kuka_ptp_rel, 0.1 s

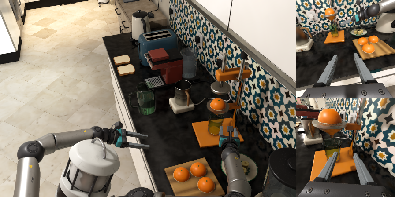R joints 70 120 -89 99 25 -6 -106, 321 -674 113, 83 -46 -32, -48 -87 0, 50. L joints 107 0 -115 80 11 24 -89, 372 -291 116, -13 -91 -40, -99 15 -1, 50. Torso joints 176. Camera -444 -113 1060, 75 -19 -64, -28 -96 -5

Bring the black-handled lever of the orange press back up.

R: PTP_REL {A1 1.69, A2 1.63, A3 0.10, A4 5.22, A5 -1.13, A6 -5.06, A7 1.06}
L: PTP_REL {A1 0.00, A2 -0.04, A3 -0.01, A4 -0.05, A5 0.00, A6 0.01, A7 0.02}
